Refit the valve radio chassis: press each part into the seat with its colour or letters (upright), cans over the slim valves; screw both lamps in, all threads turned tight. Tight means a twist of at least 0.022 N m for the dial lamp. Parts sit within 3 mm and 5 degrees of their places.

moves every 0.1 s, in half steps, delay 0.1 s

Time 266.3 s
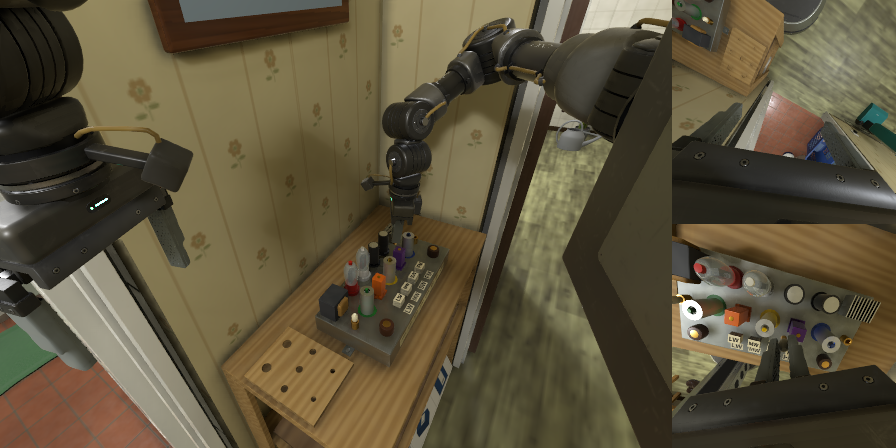C535 R533626410492600500507500600013e582527435 L449556299500600500471500404110e473479242

R555504579500446503500
R554512578500446503500
R551520575501448501500
R546536566501450501500
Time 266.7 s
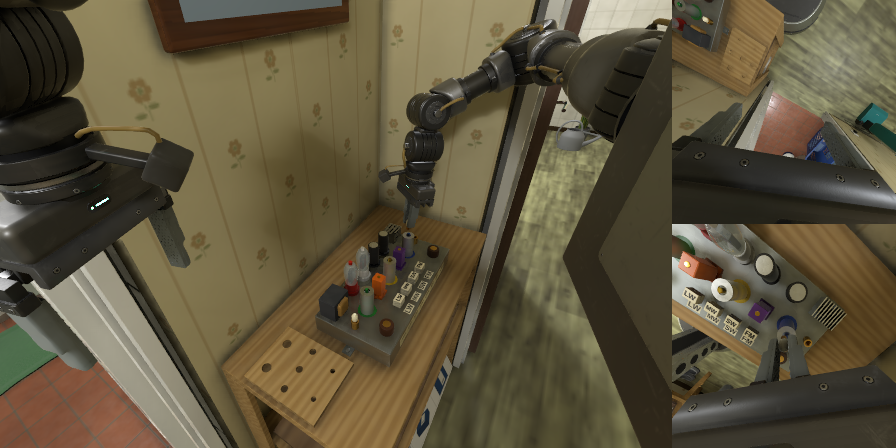C535 R544628427490599496470501595013e602528435 L449555299500600500471500404110e473479242

R538550554500452503500
R528556537500458503500
R515554519499466501500
R505540506500478500500
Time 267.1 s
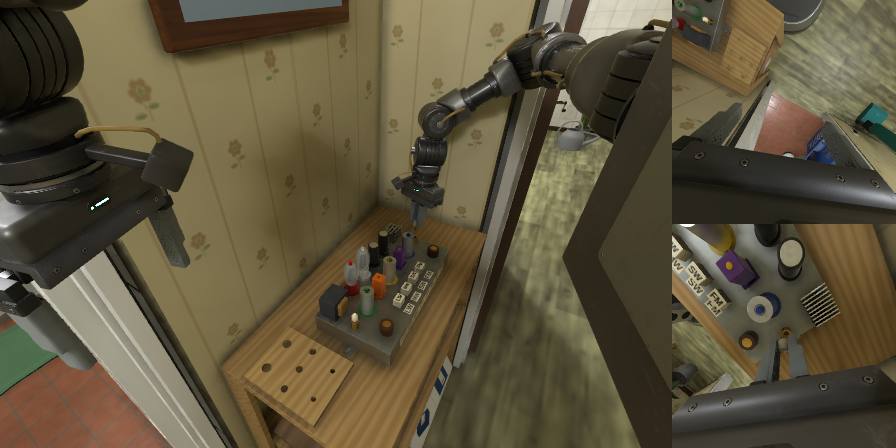C535 R551638437491599493441500581013e606530434 L449555300500600500471500404110e473479242

R501526501501488501500
R500512500
R500504500500498500500
R501500499
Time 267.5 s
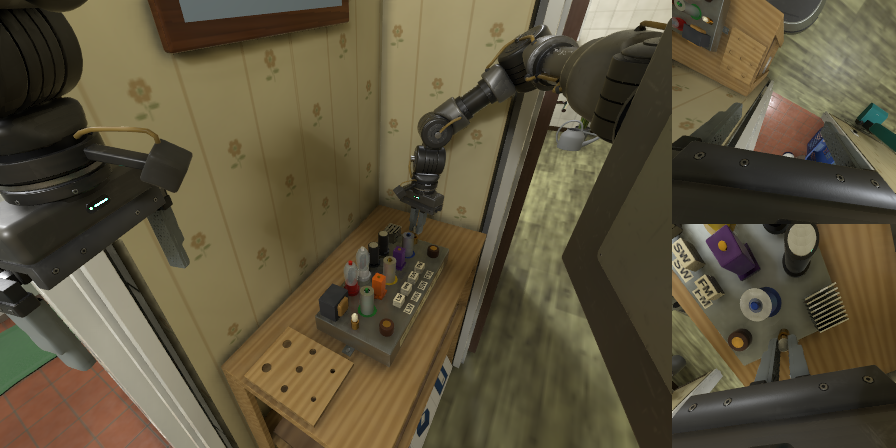C535 R552643437491599492435500576013e603531434 L449556299500600500471500404110e473479243

hold
hold
hold
R499498499
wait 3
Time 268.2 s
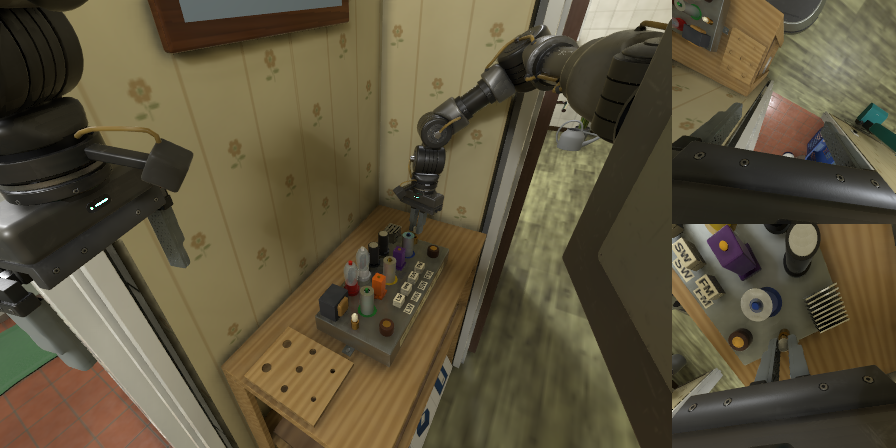C535 R552643437491599492435500576013e602531434 L449556299500600500471500404110e473479243

R499506499
R499512499
R500512500
hold
R503502503
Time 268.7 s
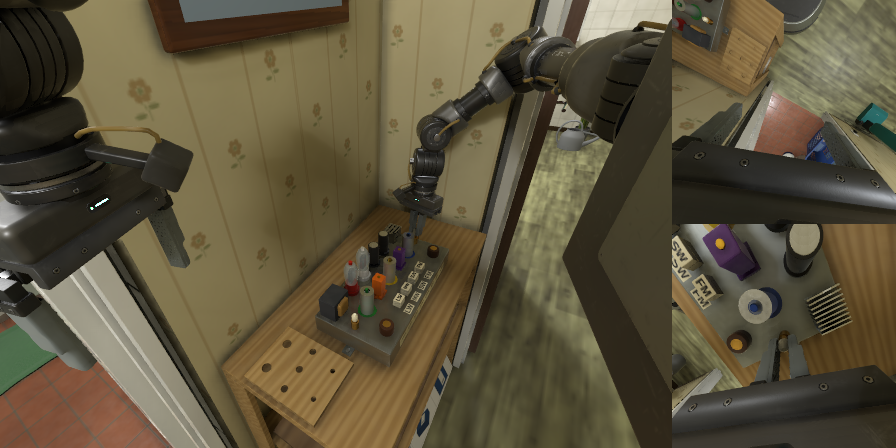C535 R551644437491599492434500576013e601532435 L449556299500600500471500404110e473479243

R504504504
R505504503
hold
R500500500504502496500
